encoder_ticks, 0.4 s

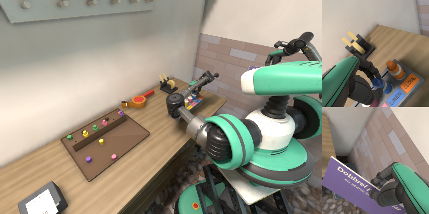R joints 130 87 -73 117 -95 106 -136, 393 -394 343, 0 0 -100, 94 -33 0, 0, tips 16 39 124, 24 53 126, 6 52 125, -10 43 56, -22 42 51. L joints 92 13 -80 82 45 -86 78, 606 -38 104, 4 -5 -100, -98 -17 -3, 18, tips 14 -28 124, 24 -62 125, 6 -61 124, -10 -43 56, -22 -42 51. Torso joints 212. Base. Camera -177 538 717, 72 -27 -63, -34 -94 2
3524,3040,1215,3382,963,3257,500,0,16,39,124,24,53,126,6,52,125,-10,43,56,-22,42,51,3097,2199,1138,2986,2557,1071,2934,18,14,-28,124,24,-62,125,6,-61,124,-10,-43,56,-22,-42,51,212,0,0,2048

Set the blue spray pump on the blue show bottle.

3526,3039,1216,3382,965,3259,500,0,17,57,117,22,43,122,6,44,121,-10,43,56,-21,42,51,3105,2197,1149,2985,2569,1056,2923,3,18,-51,116,22,-50,121,6,-53,122,-11,-43,56,-21,-41,51,212,0,0,2048
